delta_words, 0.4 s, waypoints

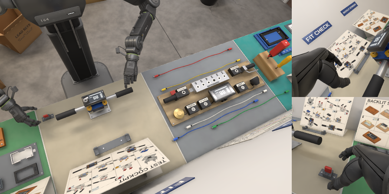R -471 948 282, 51 84 18, 40 -4 -92, 68, tips 12 -1 105, 19 80 106, 5 80 105, -9 34 56, -18 32 50. L -20 822 419, -5 87 -50, 8 50 86, 23, tips 13 -14 105, 13 -64 105, 5 -36 62, -8 -34 55, -18 -33 50. Base. Camera 1015, 8 92 39, 100 -9 0

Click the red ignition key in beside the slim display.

R right 7 down 9 away 3 tipaway 0 close 4t500503500i501496500m500495500r500500500l500500500 L right 0 tipaway 0 open 1t500500500i500499500m500500500r500500500l500500500 B500500500
